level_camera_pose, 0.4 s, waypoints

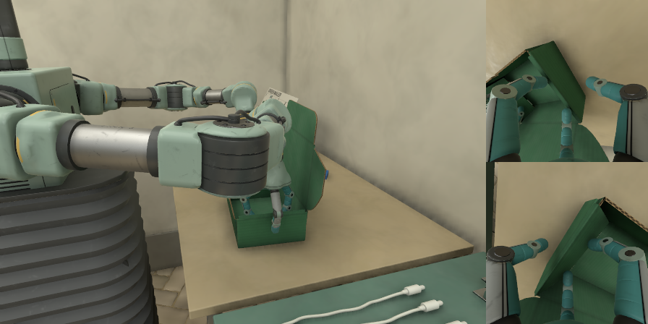R 55 380 639, 1 100 -5, -16 5 99, 69, tips 0 -41 144, 37 23 143, -36 23 143. L 12 354 891, 5 94 -33, -15 33 93, 67, tips 0 41 143, 36 -22 144, -36 -21 144. Base. Camera 441, -1 34 94, 100 3 0
R514595410501600495484505599069t500500500i500500500m500500500 L503589473505594467485533593067t500500500i500500500m500500500 B500500500

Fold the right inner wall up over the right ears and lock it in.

R514595409501600492483508598065i499494500m500496500 L503591473505595470484531594052i496505501m500504500
